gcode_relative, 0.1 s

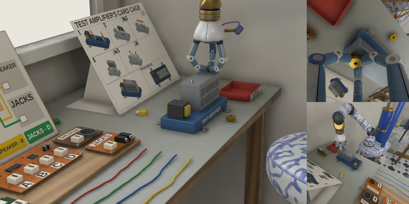R 487 19 114, 1 0 -100, -50 87 -1, 18, tips 0 -22 133, 12 8 132, -13 8 131. Camera -462 1105 503, 70 -64 -32, -68 -73 -2

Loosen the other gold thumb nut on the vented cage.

G91 G1 X-0.8 Y-0.2 Z1.0 A0.1 B0.4 C12.7 S3.0
